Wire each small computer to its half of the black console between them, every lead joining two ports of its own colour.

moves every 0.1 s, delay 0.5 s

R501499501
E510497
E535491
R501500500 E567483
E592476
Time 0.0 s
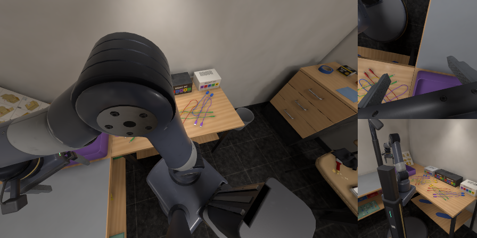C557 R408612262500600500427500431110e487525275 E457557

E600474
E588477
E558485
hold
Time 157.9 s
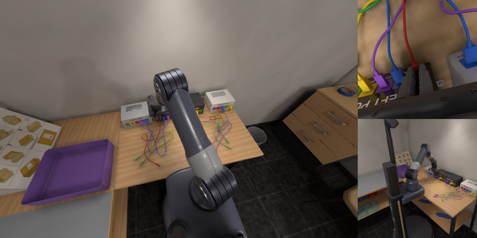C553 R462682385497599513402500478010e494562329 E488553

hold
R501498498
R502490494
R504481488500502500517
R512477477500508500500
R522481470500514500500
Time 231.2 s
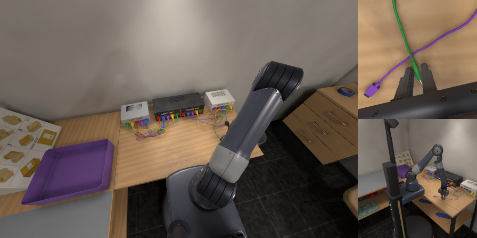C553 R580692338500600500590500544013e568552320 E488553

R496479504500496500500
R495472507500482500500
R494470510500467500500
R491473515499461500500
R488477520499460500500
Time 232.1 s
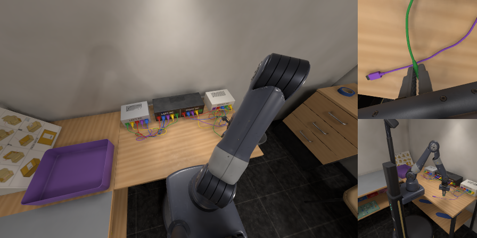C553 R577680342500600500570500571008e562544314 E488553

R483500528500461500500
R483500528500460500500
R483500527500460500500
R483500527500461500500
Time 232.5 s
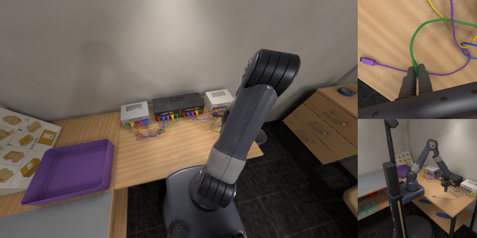C553 R570674352501600500516500599008e554541314 E488553

R482500529500460500500
R483499528500460501500
R483499528501460501500
R483500528501460500500
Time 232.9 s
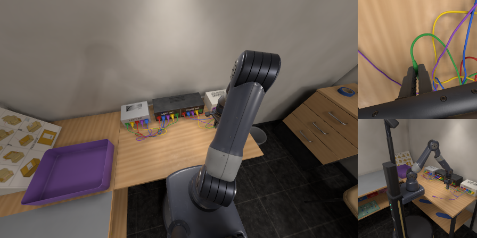C553 R563674365502600500456501590008e549544320 E488553

R484501527501461500500
R484502528501462500500
R486506525500470500500
R489510521500479500500
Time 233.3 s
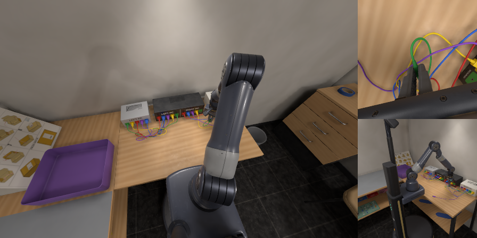C553 R555674378501600501412500547008e545548326 E488553

R494511514501489500500
R498509507
R499505503
R500501500
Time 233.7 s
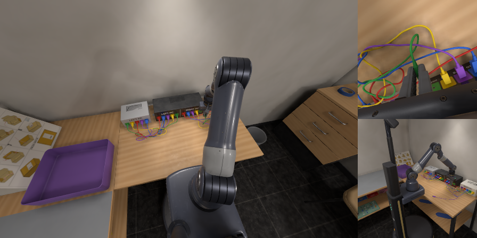C553 R547675390500600502400501492008e541553332 E488553

hold
hold
hold
hold
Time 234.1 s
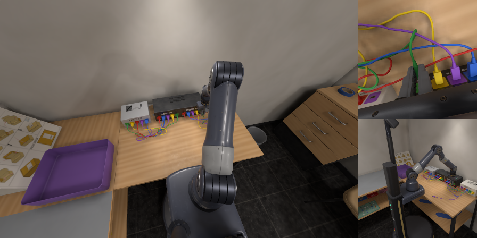C553 R545680396500600502403501478008e539559337 E488553

hold
hold
R500499499
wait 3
R500501501
R500503502499500501500
R500504503
R500503503
R500503503
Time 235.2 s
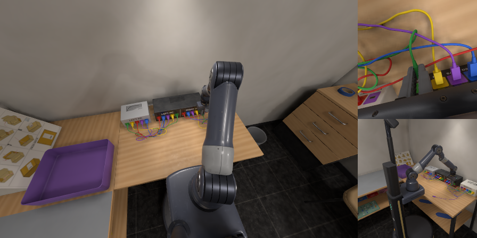C553 R545680396500600503402501478008e539559337 E488553

R500502503
R500501503
R499500504
R499499504
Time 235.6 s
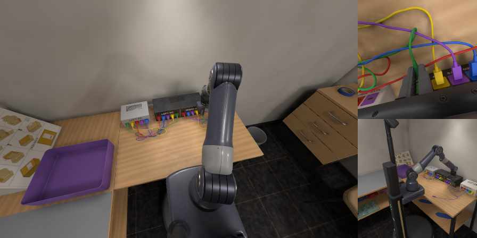C553 R545681397499600501402500478008e540561338 E488553

R499499504
R499499504
R499499505
R499499505
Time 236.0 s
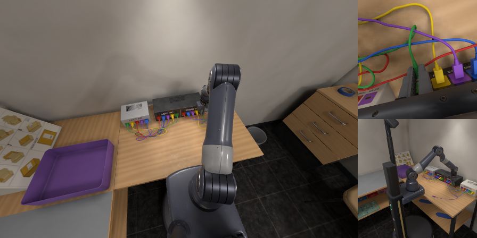C553 R545682399499600501402500478008e540562339 E488553

R499499505
R499499505
R499499506
R498499507
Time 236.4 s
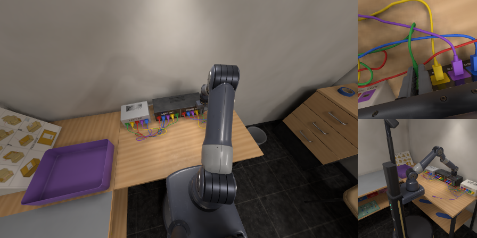C553 R544682400499600501402500478008e539563340 E488553

R498499509
R498499509
R498499509
R498499510
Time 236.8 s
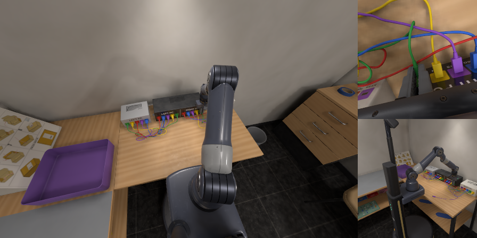C553 R544682402500600500402500478008e539564341 E488553

R498499511
R500500501500500500500
R500500501502500500500
hold
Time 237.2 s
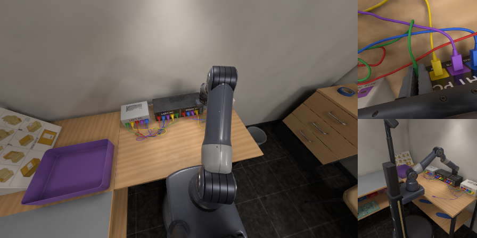C553 R543682403500600500402500478008e539566342 E488553

hold
hold
hold
R500498500502500501511
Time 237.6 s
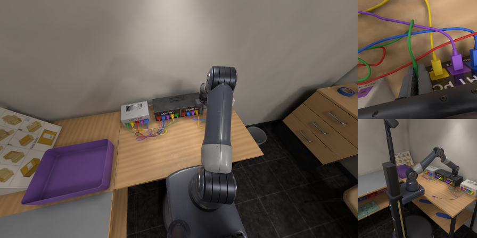C553 R544682403500600499402500478008e539566342 E488553

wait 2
R500497498501500500500
R501489496501499500500
R502480491500496500532
R505478477500483500500
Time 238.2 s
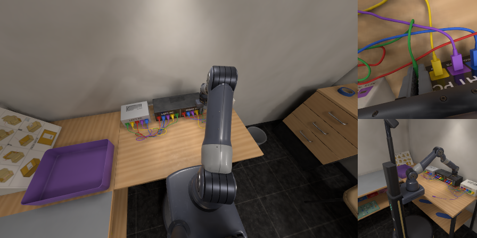C553 R544682403499600500402500478008e539565341 E488553

R507481463500469500500
R508489454500463500500
R508496451500461500500
R509499449499460500500
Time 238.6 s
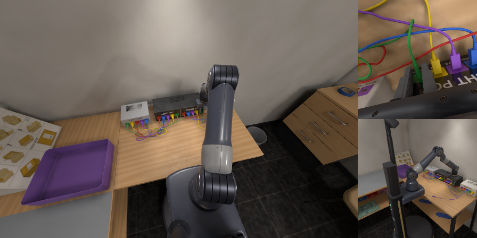C553 R544680402499600502403500477019e539563340 E488553

R509499449499460500500
R509499449500461500500
R509500448500460500500
R509500450499461500500
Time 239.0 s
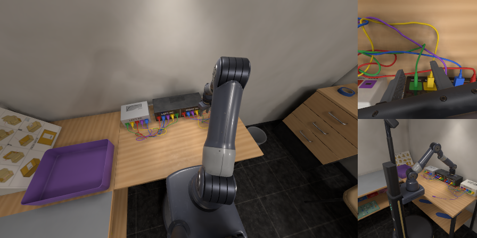C553 R546672388499600502419500442051e540552330 E488553

R509499449499460500500
R508499450500461500500
R508500450500461500500
R509502450499460500500
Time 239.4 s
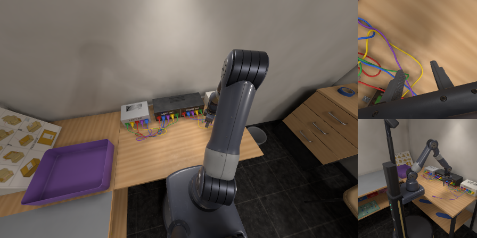C553 R551672366498600501467500406051e543543320 E488553

R509505454499463500500
R506511467500469500500
R503516481500477500500
R501517491499486500500
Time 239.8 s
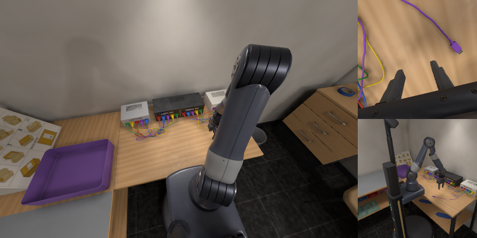C553 R555672344498600500526500403051e546537310 E488553

R501513497500494500500
R500506500
hold
R500500500
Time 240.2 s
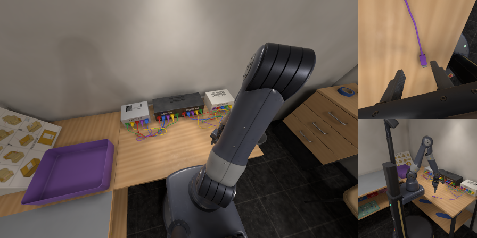C553 R558675325499600499572500431051e550535305 E488553

hold
hold
hold
hold
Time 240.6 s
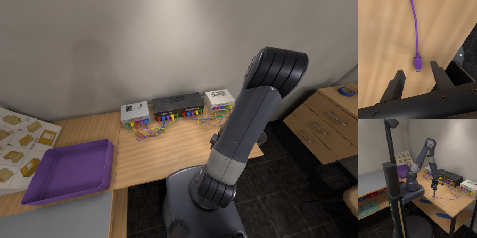C553 R558680322499600499581500441051e553539310 E488553

R500500501
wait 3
R499512497500514499476
R498523495501526499500
R498524497501519499500
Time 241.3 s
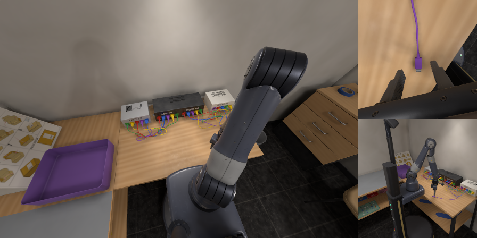C553 R559681323499600498581500441051e553539310 E488553

R500519499
R500514499500501500500
R500508499
R500503500
R500501500500500500474
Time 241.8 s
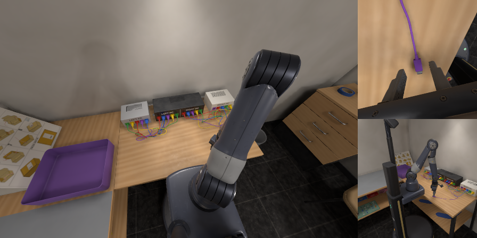C553 R558686322499600499568500427041e556543316 E488553

hold
hold
hold
hold
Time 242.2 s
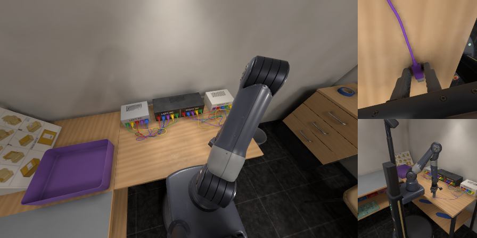C553 R558692321500600499563500423027e559549322 E488553

hold
R501489502
R502477506500504500500
R503466513500516500500
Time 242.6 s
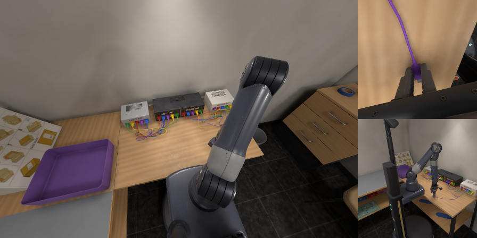C553 R558692321500600500563500423015e559549322 E488553

R505461522500528500500
R507470534500534499500
R509482545500536500500
R511492550500536500500
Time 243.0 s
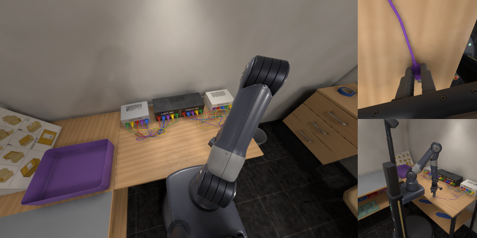C553 R558690322500600499563500423015e558547320 E488553

R511498552500536500500
R511500552500536500500
R511500551501536500500
R511500552501537499500
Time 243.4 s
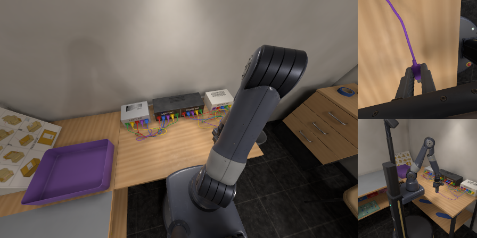C553 R560676332500600500531500405015e550537309 E488553

R511500551500536499500
R511500551501536500500
R511500551501536500500
R511501551501537499500
